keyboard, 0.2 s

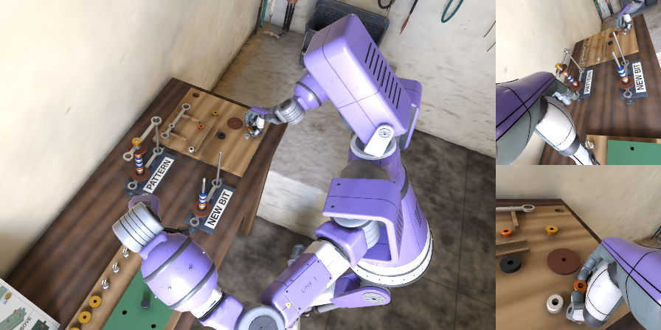R 154 1146 1055, -34 93 -15, -40 0 92, 8, tips 17 29 106, 18 61 108, 7 44 74, -10 40 66. L -107 890 484, 0 100 0, 15 0 -99, 96, tips 15 12 123, 21 -106 124, 4 -106 125, -13 -107 122. Base. Camera 1156, 10 78 61, 99 -13 0

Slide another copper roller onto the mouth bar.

R> r3 x3 thumb 0 2 -1 index 0 0 -1 middle 0 0 -3 ring 0 0 -3
